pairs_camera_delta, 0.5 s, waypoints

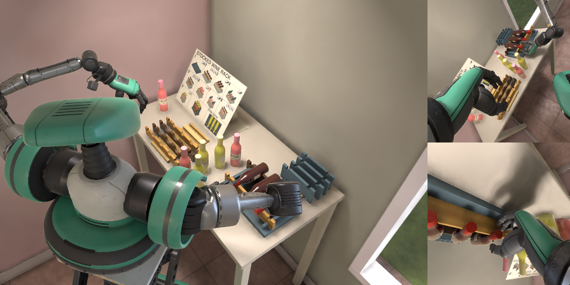R 72 165 1284, 79 -47 39, -15 48 87, 45, tips 15 19 124, 23 84 125, 6 74 125, -10 41 66, -21 39 60. L -293 -119 1204, -1 70 71, -100 5 -7, 41, tips 15 -19 124, 24 -75 125, 6 -75 125, -10 -40 66, -22 -39 59. Base. Camera 1093, 1 -71 -70

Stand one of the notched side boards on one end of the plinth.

R: position x=-12 y=+1 z=-49 rotation rx=-2.8 ry=+2.0 rz=+6.7 grip=-23 thumb thumb_x=+0 thumb_y=+10 thumb_z=-1 index index_x=+0 index_y=-12 index_z=+0 middle middle_x=+0 middle_y=-9 middle_z=-1 ring ring_x=+0 ring_y=+0 ring_z=-1 little little_x=+0 little_y=+0 little_z=+0 | L: position x=+0 y=+0 z=+0 grip=-1 thumb thumb_x=+0 thumb_y=+0 thumb_z=+0 index index_x=+0 index_y=-1 index_z=+0 middle middle_x=+0 middle_y=+0 middle_z=+0 ring ring_x=+0 ring_y=+0 ring_z=+0 little little_x=+0 little_y=+0 little_z=+0 | base forward=+0 left=+0 turn_left=+0.0
